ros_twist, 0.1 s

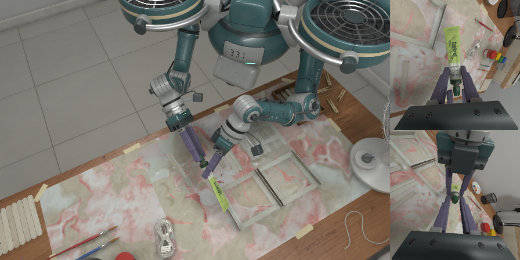R 447 -47 917, 53 63 -57, 81 -17 56, 23. L 474 -10 888, 47 -29 -83, 82 -21 53, 29. Camera 829 73 1670, -52 -18 -84, -30 96 -2

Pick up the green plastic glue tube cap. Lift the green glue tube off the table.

right_twist: {linear: {x: 0.000, y: 0.000, z: 0.000}, angular: {x: -1.10, y: -1.28, z: 1.17}}
right_gripper: {position: 0.023}
left_twist: {linear: {x: 0.000, y: 0.000, z: 0.000}, angular: {x: 0.00, y: 0.00, z: 0.00}}
left_gripper: {position: 0.026}
